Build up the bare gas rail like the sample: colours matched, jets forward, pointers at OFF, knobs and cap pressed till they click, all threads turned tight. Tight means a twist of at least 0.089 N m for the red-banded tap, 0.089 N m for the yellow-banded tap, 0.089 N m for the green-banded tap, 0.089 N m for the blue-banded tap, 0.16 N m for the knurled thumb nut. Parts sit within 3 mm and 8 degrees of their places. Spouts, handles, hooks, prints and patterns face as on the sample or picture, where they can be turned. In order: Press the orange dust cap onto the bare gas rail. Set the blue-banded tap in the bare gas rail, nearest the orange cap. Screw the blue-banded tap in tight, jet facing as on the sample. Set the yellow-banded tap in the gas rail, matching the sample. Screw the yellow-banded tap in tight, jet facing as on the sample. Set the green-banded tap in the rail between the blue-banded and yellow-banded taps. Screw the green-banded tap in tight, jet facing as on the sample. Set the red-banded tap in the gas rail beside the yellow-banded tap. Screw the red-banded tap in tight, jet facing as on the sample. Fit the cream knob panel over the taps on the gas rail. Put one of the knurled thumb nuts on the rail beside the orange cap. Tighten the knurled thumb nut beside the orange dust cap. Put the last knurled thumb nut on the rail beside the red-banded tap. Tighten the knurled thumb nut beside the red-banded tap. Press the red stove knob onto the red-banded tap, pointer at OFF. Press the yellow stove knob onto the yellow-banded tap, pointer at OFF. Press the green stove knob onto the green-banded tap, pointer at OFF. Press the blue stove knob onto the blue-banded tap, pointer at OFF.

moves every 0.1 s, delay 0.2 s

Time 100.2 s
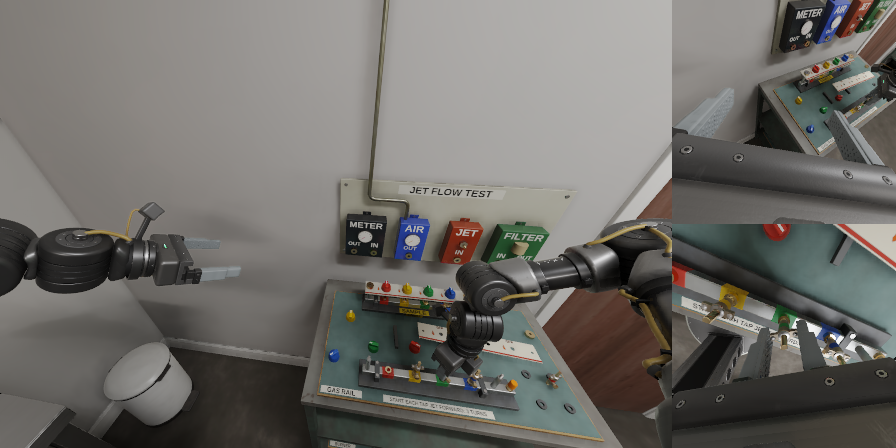C534 R567659318500600500588500547029e620560316 L438584344566549557566499425110e352581271

R500500500500527500500
R500500500500519500500
R500500500500514500500
R500500500500509500500
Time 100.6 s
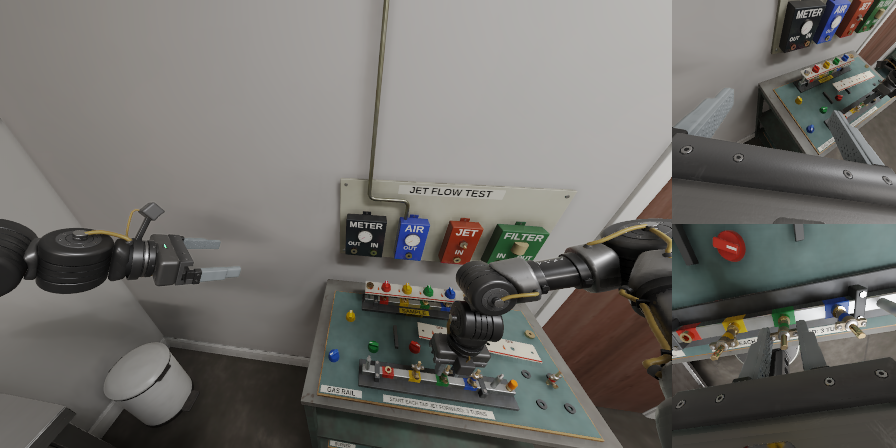C534 R567659318500600500599500487029e620560316 L438584344566549557566499425110e352581271

hold
hold
R500500500500502500511
hold
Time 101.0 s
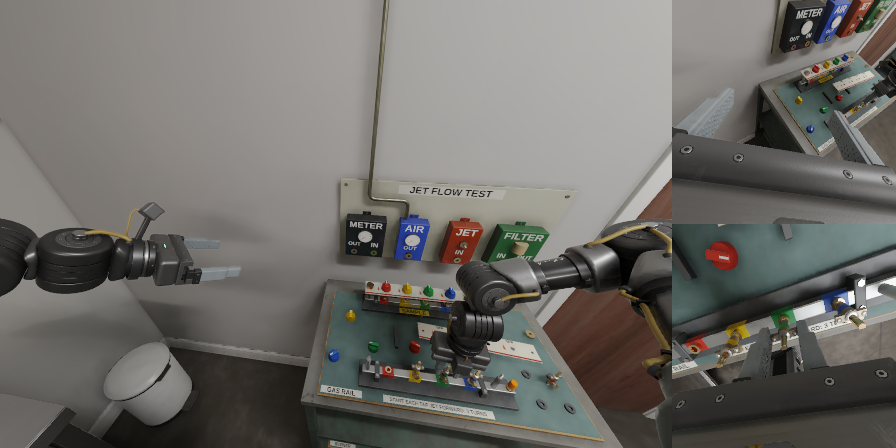C534 R567659318500600500597500476030e620560316 L438584344566549557566499425110e352581271

hold
hold
R500499500
R500492500500501500500
R500483500
